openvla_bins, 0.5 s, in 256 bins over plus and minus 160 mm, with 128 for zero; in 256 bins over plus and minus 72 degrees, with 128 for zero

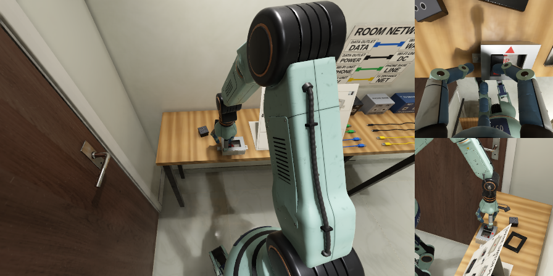R 76 25 801, 1 60 80, 89 35 -28, 41, tips 0 -29 147, 23 14 145, -25 15 147. Base. Camera 713, 0 -61 -79

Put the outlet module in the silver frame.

100 93 127 153 114 119 121 128 123 128 132 131 126 124 130 128 128 128 128
